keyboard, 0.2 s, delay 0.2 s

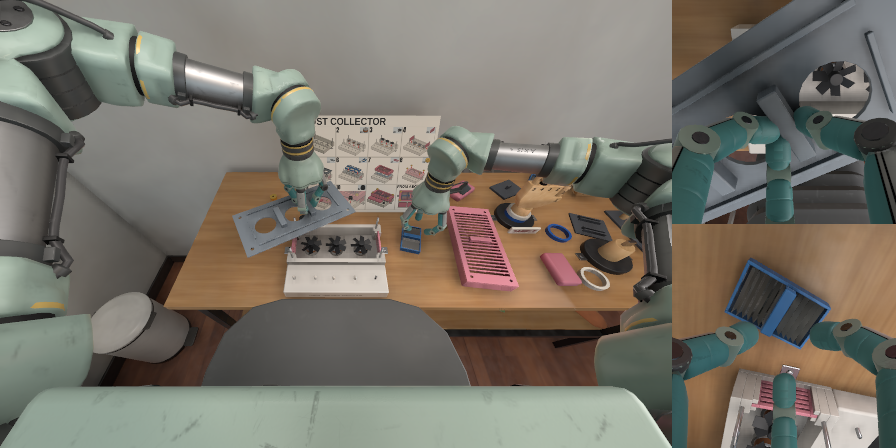R 233 500 387, 0 100 0, -25 0 -97, 41, tips 0 -28 147, 25 15 147, -24 14 147. L -71 403 372, 0 100 0, 87 0 50, 8, tips 0 16 146, 6 -8 143, -6 -8 144. Base. Head 0 52. Camera 592, 0 79 61, 100 0 0

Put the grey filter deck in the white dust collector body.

L> d28 f14 s3 e8 x4
